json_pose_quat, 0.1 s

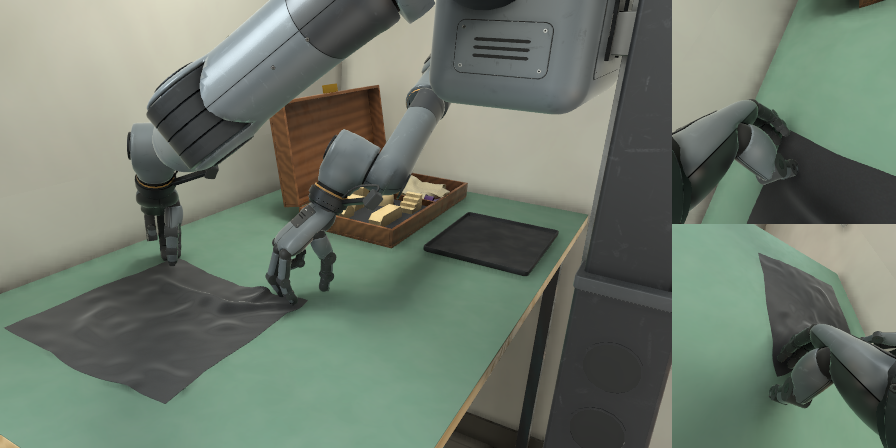R 339 42 804, -10 -14 -99, 59 79 -17, 39, tips 16 19 124, 26 75 125, 6 75 125, -13 41 67. L 610 76 806, -16 13 -98, -74 64 20, 38, tips 17 -21 123, 26 -78 125, 6 -73 124, -13 -40 66. Base. Camera -129 745 1224, 48 -81 -34, -85 -52 4
{"right": {"position": [0.339, 0.042, 0.804], "rotation": [0.023, -0.316, -0.945, 0.082], "gripper": 0.039, "thumb": [0.016, 0.019, 0.124], "index": [0.026, 0.075, 0.125], "middle": [0.006, 0.075, 0.125], "ring": [-0.013, 0.041, 0.067]}, "left": {"position": [0.610, 0.076, 0.806], "rotation": [0.046, 0.411, -0.906, -0.092], "gripper": 0.038, "thumb": [0.017, -0.021, 0.123], "index": [0.026, -0.078, 0.125], "middle": [0.006, -0.073, 0.124], "ring": [-0.013, -0.040, 0.066]}, "base": [0.000, 0.000, 0.000]}

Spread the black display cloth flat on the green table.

{"right": {"position": [0.339, 0.043, 0.820], "rotation": [0.023, -0.328, -0.941, 0.077], "gripper": 0.068, "thumb": [0.016, 0.003, 0.123], "index": [0.027, 0.091, 0.124], "middle": [0.006, 0.090, 0.125]}, "left": {"position": [0.609, 0.077, 0.823], "rotation": [0.044, 0.411, -0.906, -0.088], "gripper": 0.068, "thumb": [0.017, -0.004, 0.123], "index": [0.027, -0.093, 0.124], "middle": [0.006, -0.091, 0.124]}}
